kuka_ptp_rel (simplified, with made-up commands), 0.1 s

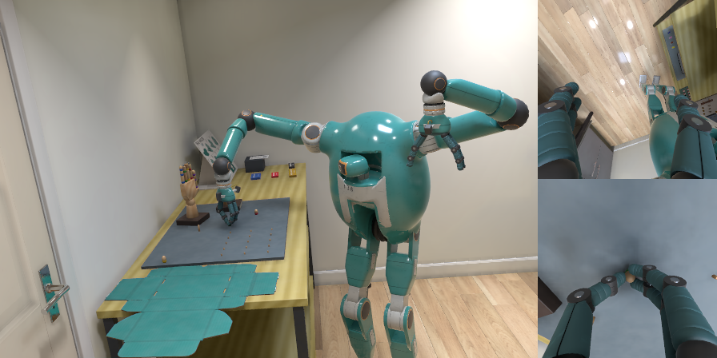R joints 50 108 -65 109 99 -61 -69, 332 -514 885, 0 -2 -100, 9 100 -2, 4, tips 0 -10 145, 12 10 146, -12 11 146. L joints 95 92 -50 107 -65 113 -45, 368 348 1178, 0 0 -100, 0 -100 0, 126, tips 0 75 145, 12 -74 147, -12 -74 147. Torso joints 475. Base. Camera 1791 761 1560, -79 -56 -26, -56 82 -11

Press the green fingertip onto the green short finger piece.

R: PTP_REL {A1 0.55, A2 1.22, A3 0.66, A4 0.46, A5 1.11, A6 -1.06, A7 -0.54}
R: GRIP(0.0)
L: PTP_REL {A1 -0.02, A2 0.08, A3 0.02, A4 0.04, A5 0.03, A6 -0.02, A7 -0.03}
